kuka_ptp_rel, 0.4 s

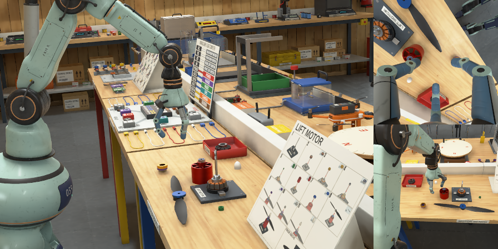R joints -1 17 107 -1 49 -121, 450 5 157, 0 -1 -100, -54 84 -1, 70, tips 0 -43 146, 37 22 147, -37 22 146. Torso joints 292. Base. Camera 602 -1868 662, -6 97 -25, 100 5 -6

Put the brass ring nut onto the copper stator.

PTP_REL {A1 -7.55, A2 -0.13, A3 10.36, A4 -1.33, A5 -10.15, A6 3.33}
GRIP(70.4)
